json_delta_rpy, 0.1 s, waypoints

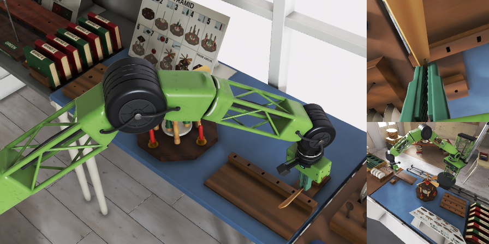R 1049 -249 847, 3 1 -100, -26 97 0, 4. Base. Camera 418 -927 1950, 28 67 -68, 90 -44 -6

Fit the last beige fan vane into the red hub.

{"arm": {"position": {"x": -4.9, "y": 16.5, "z": 29.2}, "rotation": {"roll": -0.4, "pitch": 0.4, "yaw": -4.9}, "grip": 0.00}, "base": {"forward": 0.1, "left": -0.3, "turn_left": 0.0}}
